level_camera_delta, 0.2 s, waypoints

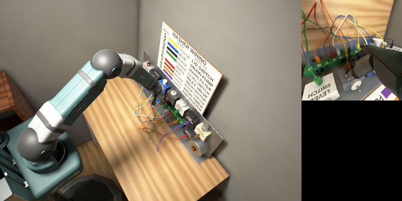R 162 945 715, 82 58 2, -48 65 59, 10, tips 17 29 124, 15 65 125, 7 43 66. Base. Camera 1134, 6 80 59, 100 -7 0

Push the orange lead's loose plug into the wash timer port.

R498499499500500500501t499500500i499501501m500500505 B500500500
